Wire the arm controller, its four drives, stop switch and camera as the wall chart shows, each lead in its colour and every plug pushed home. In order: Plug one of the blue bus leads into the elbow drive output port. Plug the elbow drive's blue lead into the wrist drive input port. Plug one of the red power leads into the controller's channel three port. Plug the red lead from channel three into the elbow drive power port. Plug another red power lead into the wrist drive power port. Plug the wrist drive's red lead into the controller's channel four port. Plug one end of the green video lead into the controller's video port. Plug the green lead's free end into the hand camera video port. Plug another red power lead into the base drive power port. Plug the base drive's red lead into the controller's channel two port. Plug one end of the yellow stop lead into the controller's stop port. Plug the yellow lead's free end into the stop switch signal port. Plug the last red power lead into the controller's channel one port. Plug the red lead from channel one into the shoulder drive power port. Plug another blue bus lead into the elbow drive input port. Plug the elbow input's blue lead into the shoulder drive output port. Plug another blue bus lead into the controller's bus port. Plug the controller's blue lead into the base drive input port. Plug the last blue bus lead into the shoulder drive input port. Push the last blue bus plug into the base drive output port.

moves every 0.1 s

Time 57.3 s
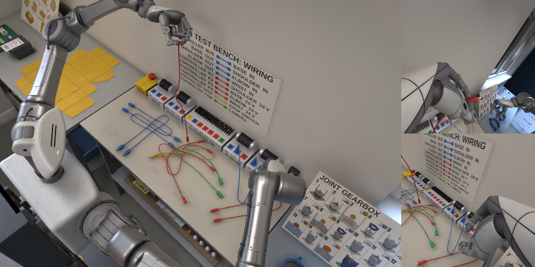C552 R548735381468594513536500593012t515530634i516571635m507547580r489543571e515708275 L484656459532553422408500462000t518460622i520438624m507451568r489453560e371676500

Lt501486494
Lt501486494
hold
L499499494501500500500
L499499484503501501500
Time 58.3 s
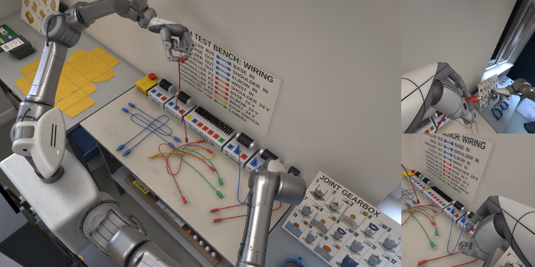C552 R548735381468594513536500593012t515530634i516571635m507547580r489543571e515708275 L485658438524568430406500467000t518460622i520438624m507451568r489453560e376665492

L501521453515505505500t502481492i503519489e518480481
L501531465516506505500t502482492i503517490m500500499e517486484
L500540482517505505500t502481491i503518489
L500544496517505504500t503478489i503521486
L502543506517506504500t503475487i501523485
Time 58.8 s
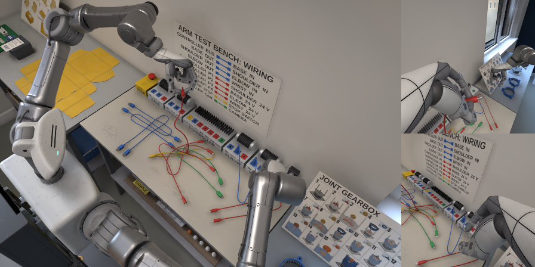C552 R548735381468594513536500593012t515530634i516571635m507547580r489543571e515708276 L486678424511588453403500476000t518460622i521439623m507451567r489453560e384659486

L503542511518506504500t504476488i503522486
L504540512518505503500t504475487e511501496
L505539513518505503500t504472485i505525483m500500501e511501496
L505538515518505503500t504469483i506527481e512502496
L505537517518505502500t504469483e512502496
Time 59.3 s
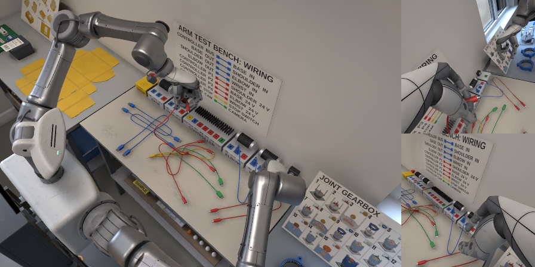C552 R548735381468594513536500593012t515530634i516571635m507547580r489543571e515708276 L489701433502599484401500487000t518460622i519439623m507451568r489453560e389660484

L505536517518506501500t504469483e512502496
L505536517518506501500t504469483e513502495
L505536518518505501500t504469483e513502494
L505537518518505501500t504469482
L506536518518505500500t504469482
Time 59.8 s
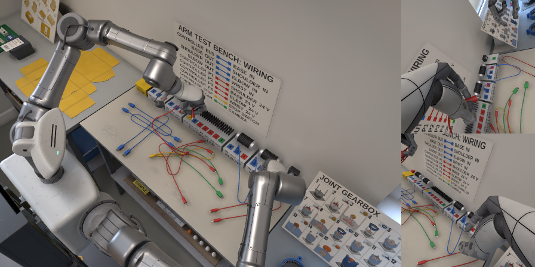C552 R548735381468594513536500593012t515530634i516571635m507547580r489543571e515708276 L493722444499598518400500498000t518460622i519439623m507451568r489453560e395661482

L506536519518505500500t504469482
L505537520518505499500t504469483
L505538520518506499500t504469483
L506539520518506499500t504469482
L507541521518505498500t504469482
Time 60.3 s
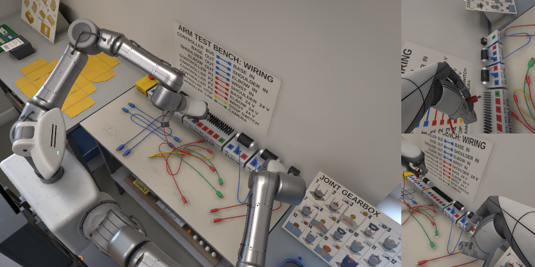C552 R548735381468594513536500593012t515530634i516571635m507547580r489543571e515708276 L498743457504587550400499508000t518460622i519439623m507451568r489453560e404665479

L507542521518505497500t504469482e524513491
L508543522518506497500t504469482
L508545523518506497500t504469482
L509546523517505497500t504469482
L510547523516505496500t504469482
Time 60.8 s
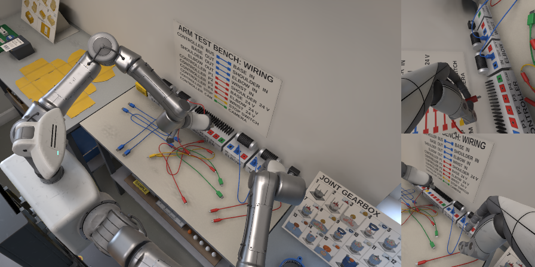C552 R548735381468594513536500593012t515530634i516571635m507547580r489543571e515708276 L504767470513566574402499519000t518460622i519439623m507451568r489453560e417676476

L511545522515504496500t504469482
L510541520513504496500t504469482
L509536517509503497500t504469482
L508530513506502498500t504469482
L506523511t504469482
